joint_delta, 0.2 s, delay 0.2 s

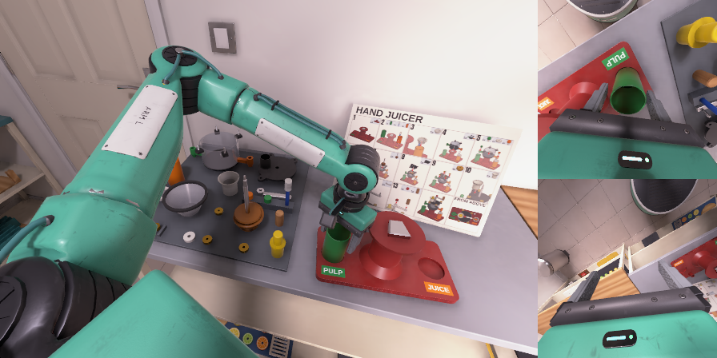R joints 7 117 24 121 -51 100 -141, 361 -390 380, 0 0 -100, 0 100 0, 110. L joints 107 34 -115 114 96 -71 62, 508 126 84, 1 1 -100, 25 97 1, 69. Torso joints 546. Base. Head 36 40. Camera 123 49 566, 62 45 -64, 59 -81 0

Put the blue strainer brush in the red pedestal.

R500501501500501500500500 L552540517496558458457500 E500500
